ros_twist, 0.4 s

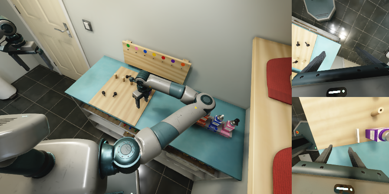R 458 -336 102, -1 0 -100, 62 -78 0, 68. L 640 289 307, 0 0 -100, 0 100 0, 128. Base. Camera -26 -279 894, 56 -9 -82, -11 -99 4

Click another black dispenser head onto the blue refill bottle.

right_twist: {linear: {x: 0.161, y: 0.234, z: -0.049}, angular: {x: -0.01, y: -0.02, z: 0.62}}
right_gripper: {position: 0.068}
left_twist: {linear: {x: 0.000, y: 0.001, z: 0.000}, angular: {x: 0.00, y: 0.00, z: 0.00}}
left_gripper: {position: 0.128}
cmd_vel: {linear: {x: 0.000, y: 0.000}, angular: {z: 0.000}}
